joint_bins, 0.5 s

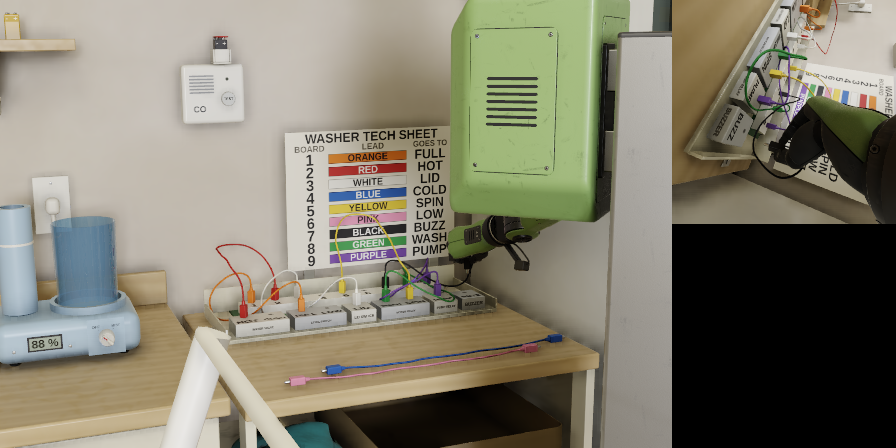R joints -14 62 54 7 -2, 397 -752 106, 29 -82 -50, 93 36 -5, 2, tips 16 34 124, 16 58 125, 6 44 67, -10 42 59. Torso joints 828. Base. Camera -244 1025 542, 46 -87 -19, -88 -47 -1

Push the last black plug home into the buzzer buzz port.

141 115 110 148 111 0 128 128 128 128 128 128 128 128 128 128 128 128 128 128 128 128
